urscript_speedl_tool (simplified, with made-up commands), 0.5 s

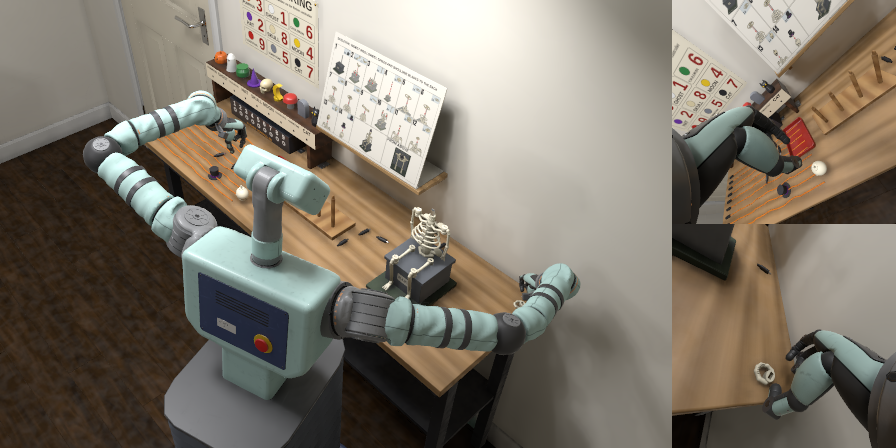R 533 1381 1184, -6 100 0, -11 0 99, 25, tips 13 13 91, 13 66 92, 5 37 62. L -277 1142 1548, 0 100 0, -63 0 -77, 12, tips 12 -22 105, 13 -57 105, 6 -36 63. Base. Camera 1409, 1 68 73, 100 -1 0

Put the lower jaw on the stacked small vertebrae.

right: speedl(in_tool([0.007, 0.001, 0.059, 0.00, -0.02, 0.02]), a=5)
right: rq_move(175)
right: set_thumb([0.000, 0.000, 0.000])
right: set_index([0.000, 0.000, 0.000])
right: set_middle([0.000, 0.000, 0.000])
left: speedl(in_tool([0.000, 0.000, 0.000, 0.00, 0.00, 0.00]), a=5)
left: rq_move(219)
left: set_thumb([0.000, 0.000, 0.000])
left: set_index([0.000, 0.000, 0.000])
left: set_middle([0.000, 0.000, 0.000])
set_base([0.000, 0.000, 0.000])
